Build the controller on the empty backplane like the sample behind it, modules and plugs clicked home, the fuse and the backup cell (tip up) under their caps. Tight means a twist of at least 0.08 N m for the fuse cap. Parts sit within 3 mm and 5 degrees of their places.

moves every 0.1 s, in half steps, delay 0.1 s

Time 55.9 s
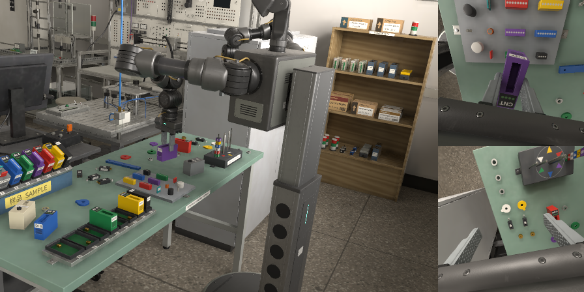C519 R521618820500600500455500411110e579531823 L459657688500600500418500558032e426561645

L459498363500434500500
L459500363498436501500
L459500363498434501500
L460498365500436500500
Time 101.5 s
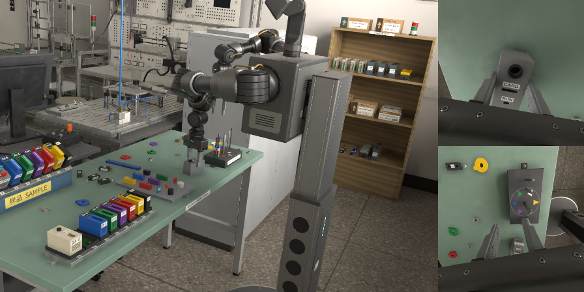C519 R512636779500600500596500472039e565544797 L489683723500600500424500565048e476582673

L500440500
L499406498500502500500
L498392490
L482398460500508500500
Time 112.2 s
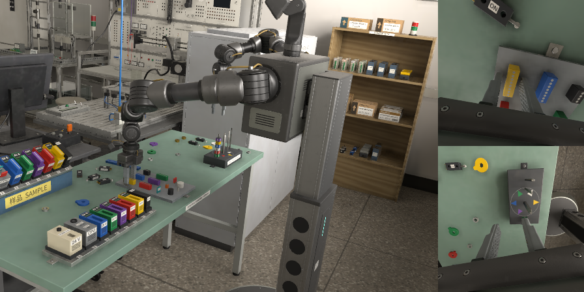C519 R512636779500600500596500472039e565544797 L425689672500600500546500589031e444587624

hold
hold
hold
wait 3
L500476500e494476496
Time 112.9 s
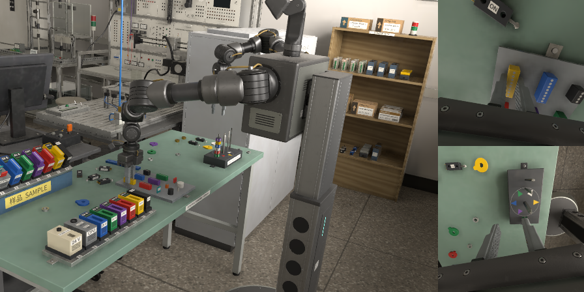C519 R512636779500600500596500472039e565544797 L425689672499600500546500589016e444587623

L500450500
L499420498
L504406489
L510408463
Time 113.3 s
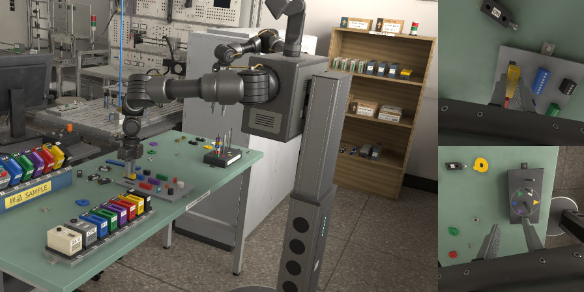C519 R512636779500600500596500472039e565544797 L425683672499600500546500589016e442580621

L519426428
L526452395499498498500
L529474378
L533490367
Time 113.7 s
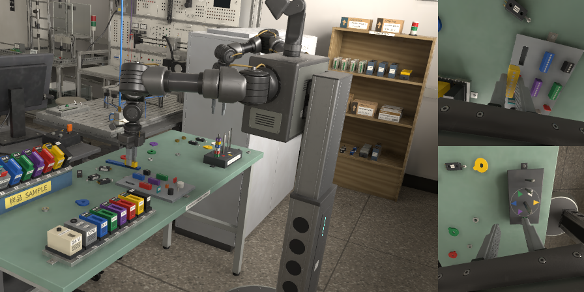C519 R512636779500600500596500472039e565544797 L428665660499600500546500589016e438570605

L534498369
L535500371e520492373
L533502372e527492379
L533506376e535494382
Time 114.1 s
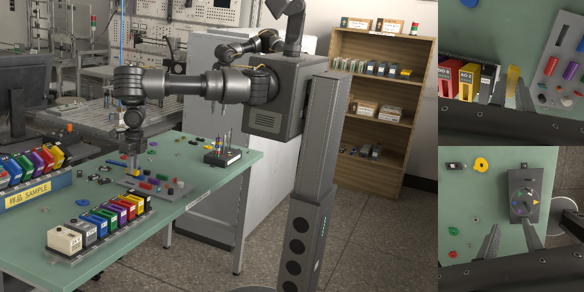C519 R512636778500600500596500472039e565544797 L434664636499600500546500589016e440568579

L531512381
L524520406
L515528434
L510522467
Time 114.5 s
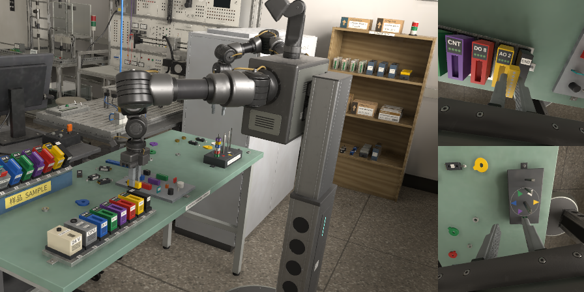C519 R512636778500600500596500472039e565544797 L441666610499600500546500589016e448569557

L502508490
hold
hold
L500500500
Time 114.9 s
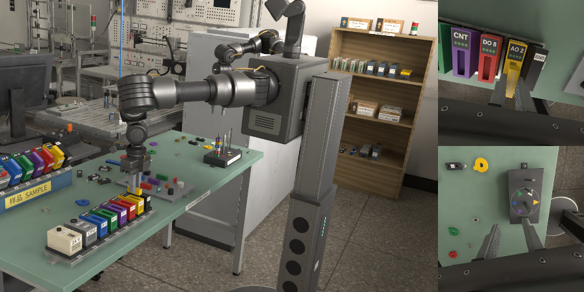C519 R512636779500600500596500472039e565544797 L442669606500600500546500589016e449570553

hold
hold
L500502500
hold
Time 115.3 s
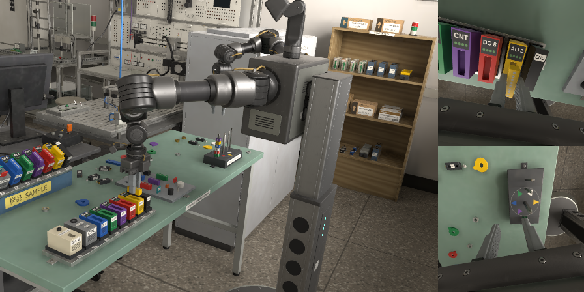C519 R512636778500600500596500472039e565544797 L442669606500600500546500589016e449570553

hold
hold
L499508498499500498500
L499518498
L500524500
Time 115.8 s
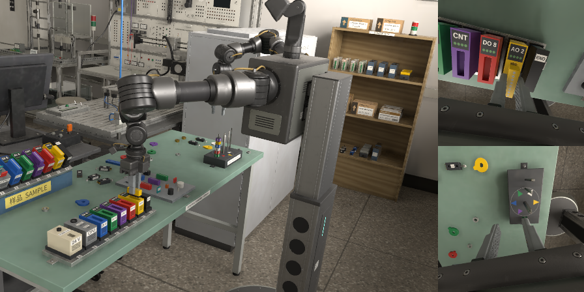C519 R512636778500600500596500472039e565544797 L441670605500600500546500589016e449570553

L500524500
L500522500
L502524499
L499522498
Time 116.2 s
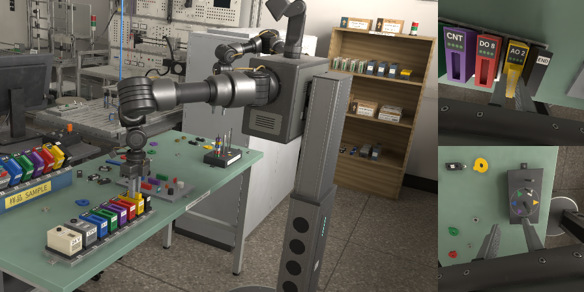C519 R512636779500600500596500472039e565544797 L441673606500600500546500589016e449572554

hold
hold
hold
L501508497
L501500497
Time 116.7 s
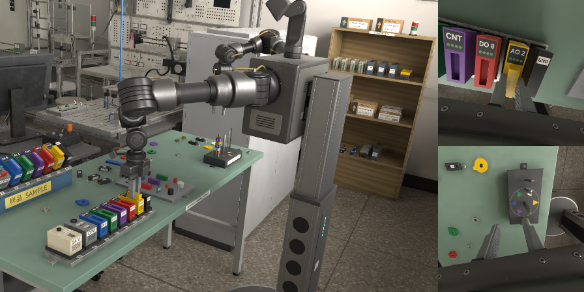C519 R512636779500600500596500472039e565545797 L441674606500600500546500589016e449573554

L501498497
hold
hold
hold
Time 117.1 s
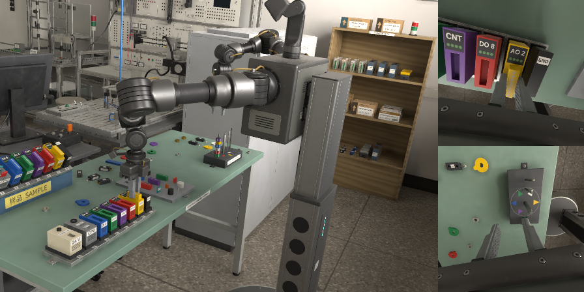C519 R512636779500600500596500472039e565545797 L441674606500600500546500589016e449573554

hold
L500500500499500498510
L500500500499500498509
hold
L500496500
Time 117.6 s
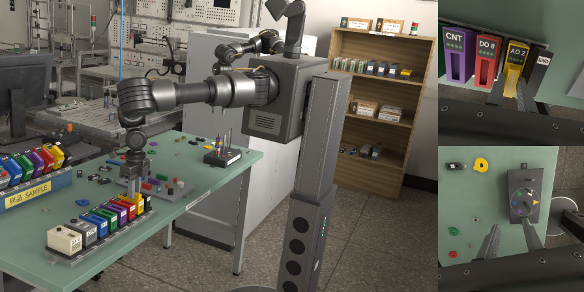C519 R512636779500600500596500472039e565544797 L441674606501600500546500589021e449573554

L500478500
L501460508
L502456543
L502464580500500500516
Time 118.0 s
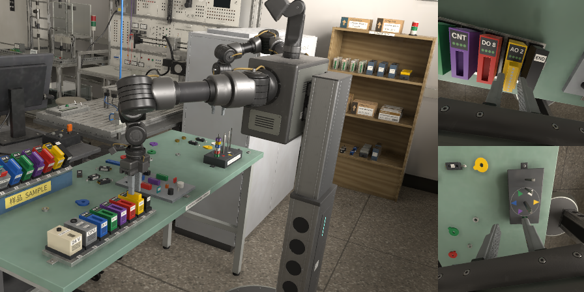C519 R512636778500600500596500472039e565544797 L442668606501600500546500589025e449571554

L503478610e456486603
L502488624e457490620
L502496628e462498628
L504500627501500502500e473506628
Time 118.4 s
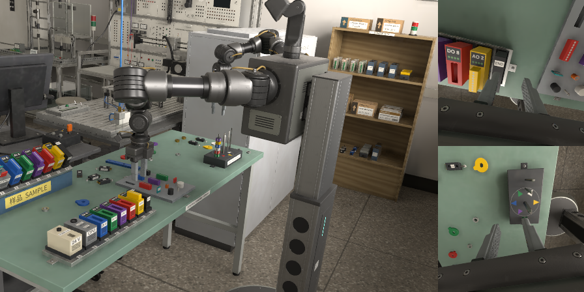C519 R512636779500600500596500472039e565544797 L442664629501600500546500589041e442568572

L505508625e483510621
L502516619e492516620
L503534601e500528603
L501544581e504530583
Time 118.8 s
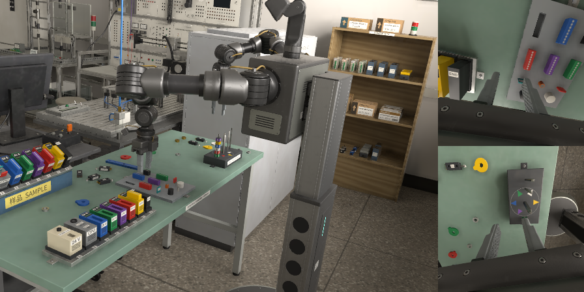C519 R512636778500600500596500472039e565544797 L443667653500600500546500589041e438570597

L501556548
L501554522
L500536504
hold
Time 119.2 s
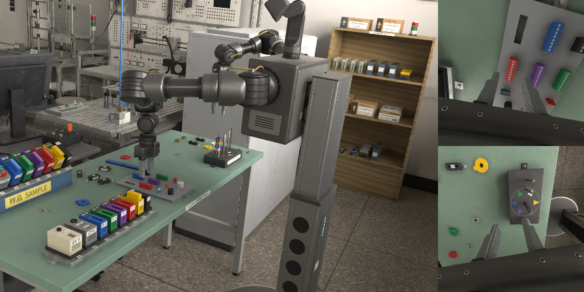C519 R512636779500600500596500472039e565545797 L443677662500600499546500589041e439577610

hold
hold
hold
L500500500
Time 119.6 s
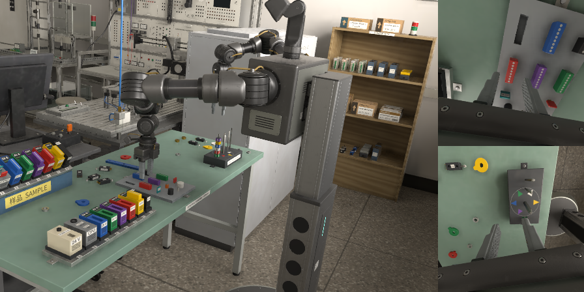C519 R512636779500600500596500472039e565545797 L443678662500600500546500589041e439578610

L500514500
L500536500
L502554499500500500490
L500554500
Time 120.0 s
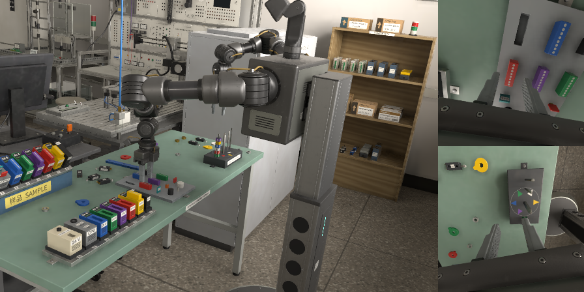C519 R512636778500600500596500472039e565545797 L443682663500600500546500589041e439580610

L499542498
Le504506505
L500504500
hold
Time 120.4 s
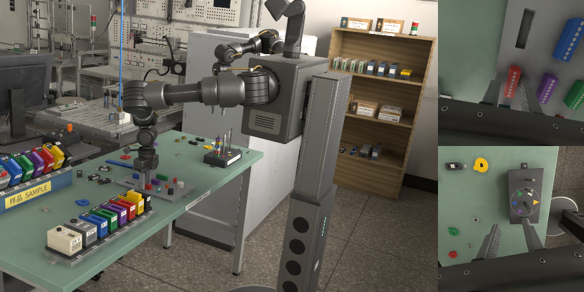C519 R512635779500600500596500472039e565544797 L443689662500600500546500589031e441586612

L502502499500500500478
hold
hold
hold
